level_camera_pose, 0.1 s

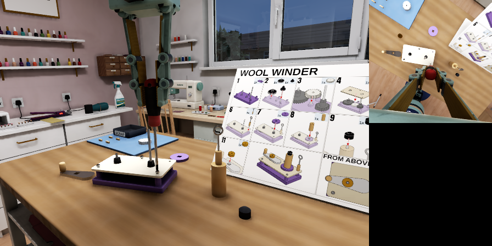R -70 49 503, 0 100 0, 96 0 -28, 31. Base. Camera 270, -1 22 98, 100 4 0
R482512376500600500596500472031 B500500500

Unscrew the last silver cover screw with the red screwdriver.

R483512376500600500580500441000
